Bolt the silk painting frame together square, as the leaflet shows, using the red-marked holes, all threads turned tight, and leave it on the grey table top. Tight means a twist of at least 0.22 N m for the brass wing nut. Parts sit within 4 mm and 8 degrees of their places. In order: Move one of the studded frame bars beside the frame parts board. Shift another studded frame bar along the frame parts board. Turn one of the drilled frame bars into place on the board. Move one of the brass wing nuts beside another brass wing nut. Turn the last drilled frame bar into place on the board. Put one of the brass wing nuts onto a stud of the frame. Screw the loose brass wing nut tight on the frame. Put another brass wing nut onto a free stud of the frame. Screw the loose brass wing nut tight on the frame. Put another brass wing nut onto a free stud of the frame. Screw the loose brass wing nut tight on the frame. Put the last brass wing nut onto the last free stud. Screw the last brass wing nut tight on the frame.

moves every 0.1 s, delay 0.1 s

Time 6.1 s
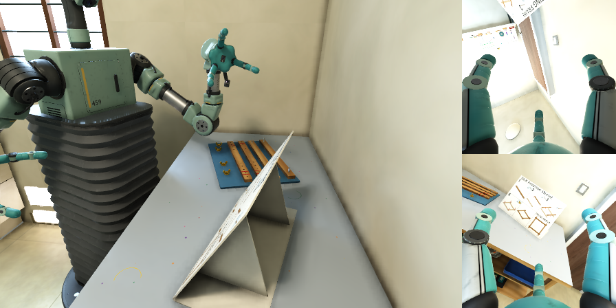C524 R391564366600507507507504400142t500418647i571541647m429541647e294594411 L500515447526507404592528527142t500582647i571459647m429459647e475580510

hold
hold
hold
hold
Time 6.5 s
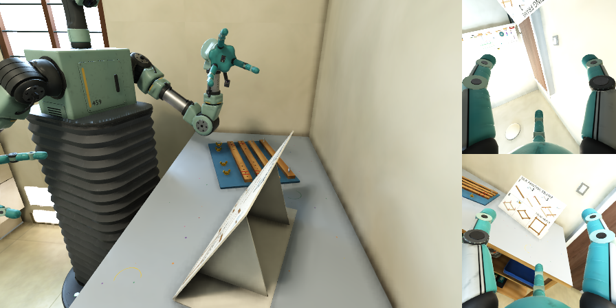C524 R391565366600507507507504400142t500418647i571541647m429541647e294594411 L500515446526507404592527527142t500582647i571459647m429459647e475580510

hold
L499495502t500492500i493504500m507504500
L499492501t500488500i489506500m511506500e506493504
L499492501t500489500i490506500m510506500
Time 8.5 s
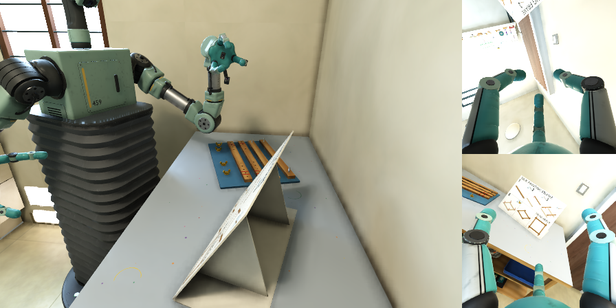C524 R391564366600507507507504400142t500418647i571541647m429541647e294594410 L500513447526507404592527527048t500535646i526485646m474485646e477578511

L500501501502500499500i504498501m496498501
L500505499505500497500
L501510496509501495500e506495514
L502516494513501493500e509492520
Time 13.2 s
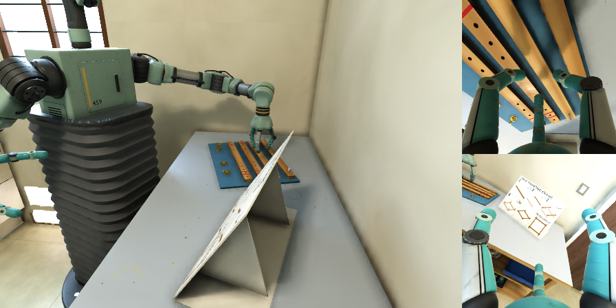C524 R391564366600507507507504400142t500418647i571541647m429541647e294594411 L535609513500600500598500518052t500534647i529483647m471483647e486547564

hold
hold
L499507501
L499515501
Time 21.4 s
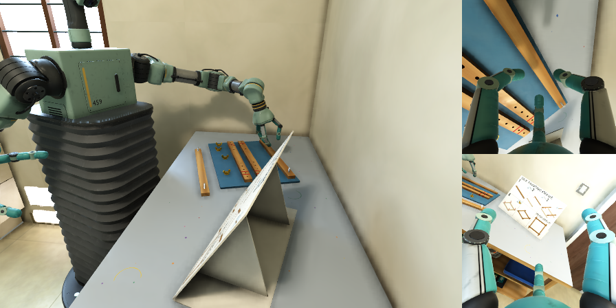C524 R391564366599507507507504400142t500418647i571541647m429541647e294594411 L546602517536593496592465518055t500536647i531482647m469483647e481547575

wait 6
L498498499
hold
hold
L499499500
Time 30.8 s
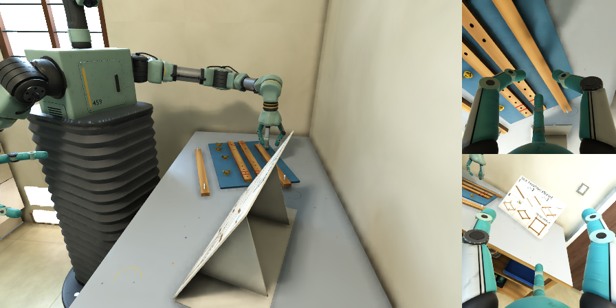C524 R391564366599507507507504400142t500418647i571541647m429541647e294594411 L542600503507600503598493518051t500533646i529483646m471483646e490541554

L483496509502500490500e494492524
L478498509502500490500e493493525
L473499509500500490500e491493528
L467500508499501490500e490491529
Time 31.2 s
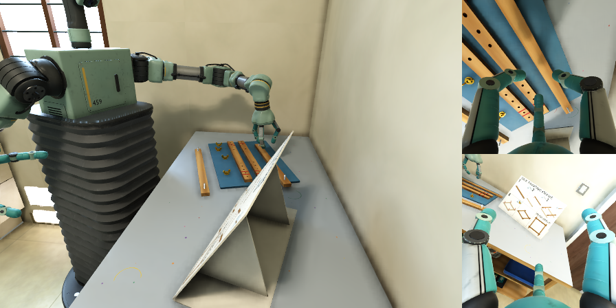C524 R391564366599507507507504400142t500418647i571541647m429541647e294594411 L538599505517598506597482518051t500533646i529483646m471483646e489539561

L463501508498501491500e489491529
L458503507497501493500e488491529
L456503507495501495500e487495527
L455503506495501497500e488495524
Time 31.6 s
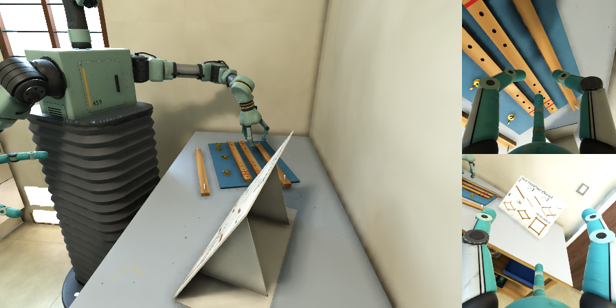C524 R391564366600507507507504400142t500418647i571541647m429541647e294594410 L527600508528596504594472517051t500533646i529483646m471483646e485536570

L456503506494501498500e488494522
L459502505495501499500
L464501504495501500500
L471501503496501501500e492498514
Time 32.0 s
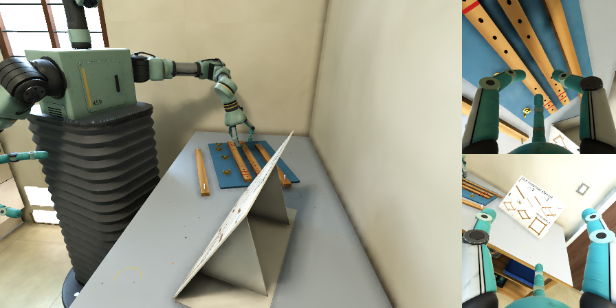C524 R391564366600507507507504400142t500418647i571541647m429541647e294594410 L513601509531595498593469518051t500533646i529483646m471483646e481534579

L479501502497501501500
L487499501
hold
L497499501
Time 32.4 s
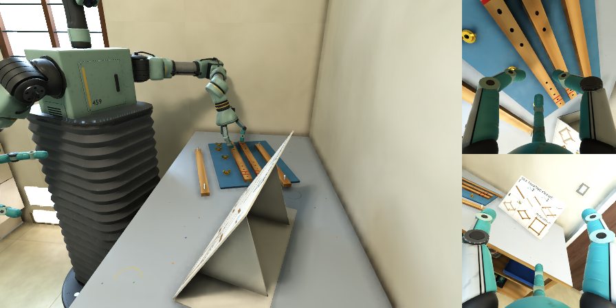C524 R391564366599507507507504400142t500418647i571541647m429541647e295594411 L504602510531595494594471518051t500533646i529483646m471483646e478534582

hold
hold
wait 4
L504509500502500510500
L509520499504500519500
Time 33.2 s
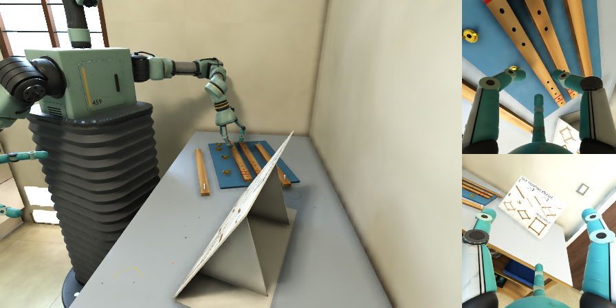C524 R391564366600507507507504400142t500418647i571541647m429541647e295594411 L504602510530595494594471518051t500533646i529483646m471483646e478534582

L511527497504500525500
L511528497504500524500
L507525498503500517500
L503523500
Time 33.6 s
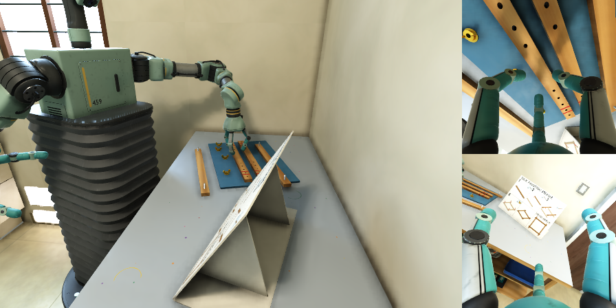C524 R391564366599507507507504400142t500418647i571541647m429541647e295594411 L508612509502600499598498517051t500533646i529483646m471483646e483537574

L500520500
L499519501
L499513500
hold
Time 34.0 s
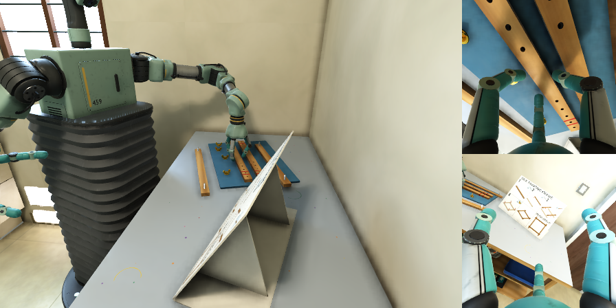C524 R391564366600507507507504400142t500418647i571541647m429541647e294594411 L508619509500600500598500517051t500533646i529483646m471483646e483540572

hold
hold
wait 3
Lt500492500i493504500m507504500
Lt500489500i490506500m510506500
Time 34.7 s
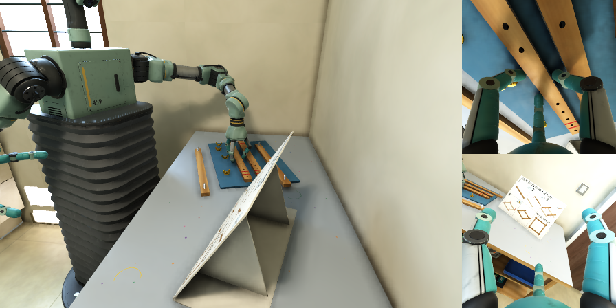C524 R391564366600507507507504400142t500418647i571541647m429541647e294594411 L508619509500600500598500517051t500533646i529483646m471483646e484540572

Lt500489500i490506500m510506500
Lt500496498i494504497m505504497
Lt500487493i485511491m514511491
Lt500478487i476517483m523517483
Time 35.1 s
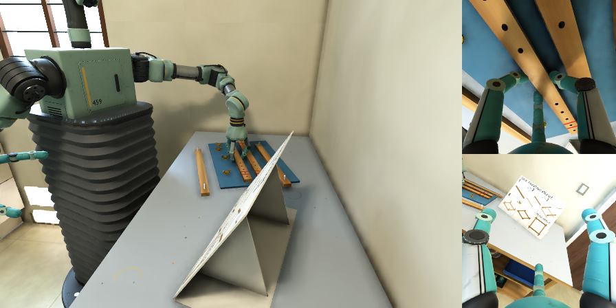C524 R391564366600507507507504400142t500418647i571541647m429541647e295594411 L508619509500600500598500517037t500528648i521486647m479486647e484540572

L500491500t500476488i480516486m521516486
L500477500t500472487i485517490m516516490
L499468496500496500500i493517494m508516494
L497468488500488500500t500474488i495518494m505517494
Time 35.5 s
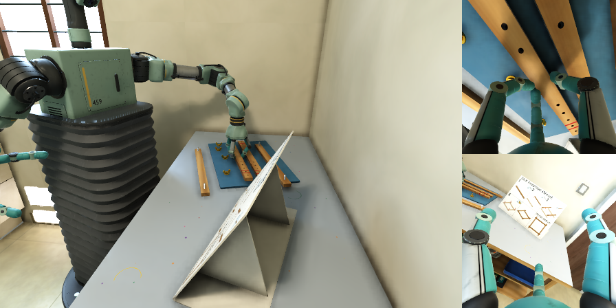C524 R391564366599507507507504400142t500418647i571541647m429541647e294594411 L508617509500600500598500517022t500528646i508488640m492488640e484539572

L495475478500479500500i496519493m504518494
L494485469500471500500
L493493463500466500500t500473488i497520494m503519494e513502469
L493498460500463500500t500474488i487514489m513514489e513507465
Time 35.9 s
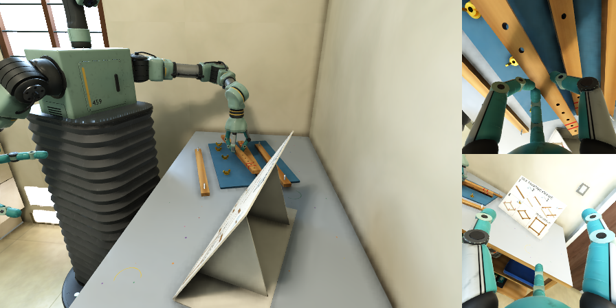C524 R391564366600507507507504400142t500418647i571541647m429541647e294594411 L507609503500600500593500536021t500528646i508489641m492488641e485537569

L492498459500462500500
L492498459500461500500
L492499460500461500500
L492499460500462499500
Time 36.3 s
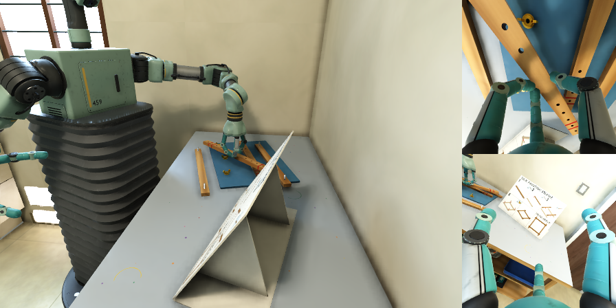C524 R391564366600507507507504400142t500418647i571541647m429541647e294594411 L505608490500600500570500572021t500528646i507488641m494488641e489539558

L492499459499462499500
L492499459499462499500
L493500459499461500500
L492499460500461500500
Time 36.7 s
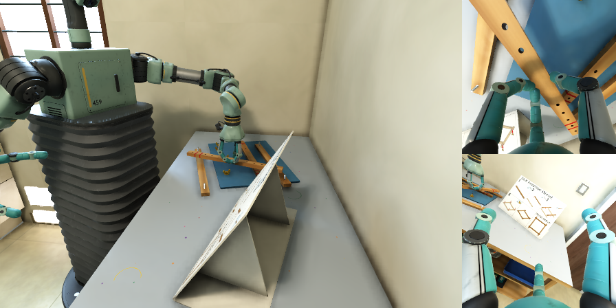C524 R391564366599507507507504400142t500418647i571541647m429541647e294594411 L502609476500600500533500594021t500528646i506488641m494488641e492544546

L493499463500465500500i489515489m511515490
L494499469500470500500
L495499479500479500500
L497499489499488500500
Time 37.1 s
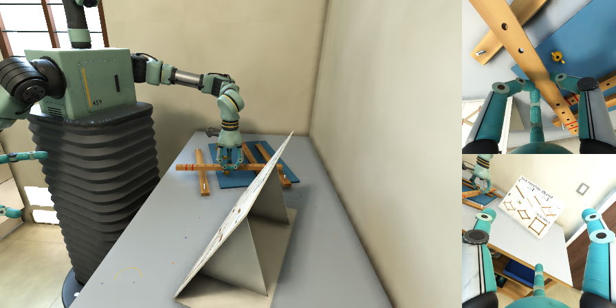C524 R391564366600507507507504400142t500418647i571541647m429541647e294594411 L500609463500600500492500600021t500528646i506488641m494488641e492548533

hold
hold
hold
hold
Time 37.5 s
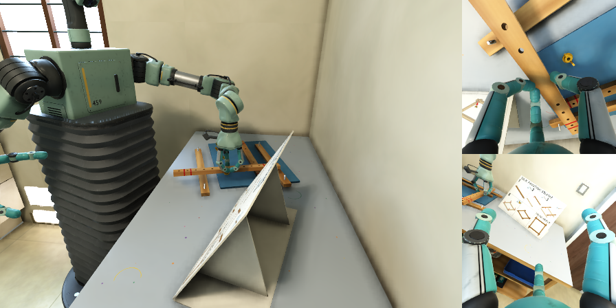C524 R391564366600507507507504400142t500418647i571541647m429541647e294594411 L500609460500600500482500598021t500528646i506488641m494488641e492549530

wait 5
Lt500474488i490516490m510516490
L500498502
hold
hold
hold
L509499496
L519499490501500499500
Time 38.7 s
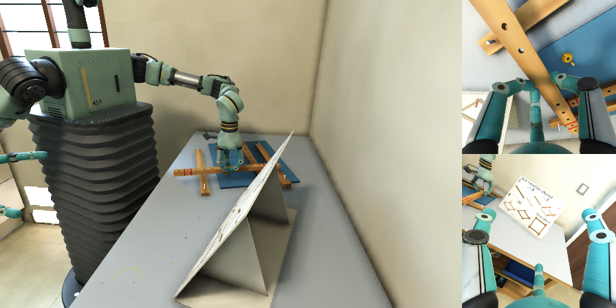C524 R391564366600507507507504400142t500418647i571541647m429541647e294594411 L500609461500600500482500598021t500528646i506488641m494488641e492549531

L527499485
L530499483
L530499483500500499500
L528499484
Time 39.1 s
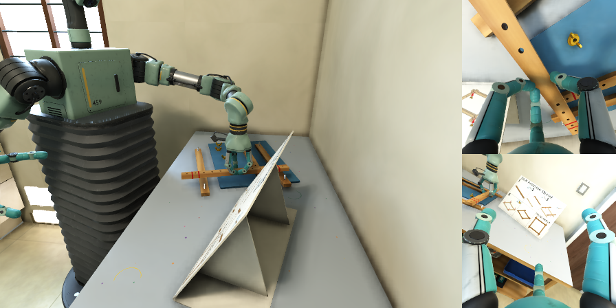C524 R391565366600507507507504400142t500418647i571541647m429541647e294594411 L509609456500600501482499598021t500528646i506488641m494488641e492547525

L521501489
L512503494
L505505498
L502506500
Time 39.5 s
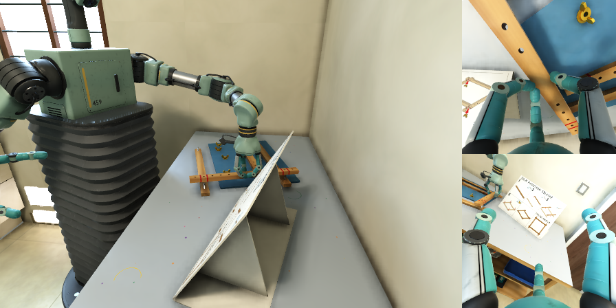C524 R391564366600507507507504400142t500418647i571541647m429541647e294594411 L516610452501600501482500598021t500528646i506488641m494488641e491547518

L500506501
L500506501500500499500
L499507501501500499500
L499508501502500499500
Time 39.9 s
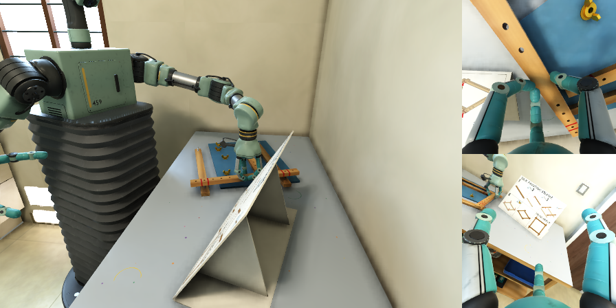C524 R391564366600507507507504400142t500418647i571541647m429541647e294594411 L516613451502600501482500598021t500528646i506488641m494488640e491548517

L499511501503500499500
L499512501i489515489m511514490
L499509501502500499500
hold
